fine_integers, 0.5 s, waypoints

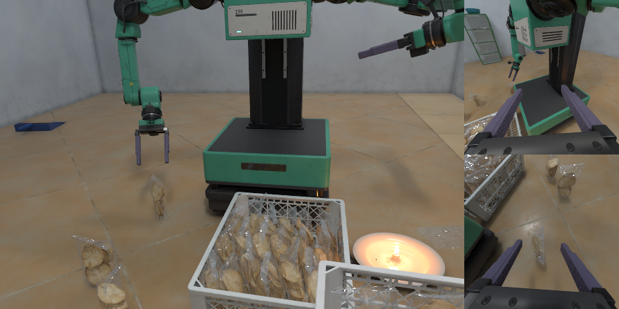R 217 -369 206, 55 17 -82, 30 -95 0, 80. L 170 281 530, -41 -87 -29, -91 42 4, 80. Camera 1188 156 622, -90 -24 -36, -24 97 -5
21665,-36931,20587,-28753,-4473,-9123,8000,16959,28145,53002,10672,-16105,7435,8000

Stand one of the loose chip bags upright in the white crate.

22796,-36575,15118,-28773,-4485,-8995,8000,16962,28144,53002,10677,-16104,7429,8000
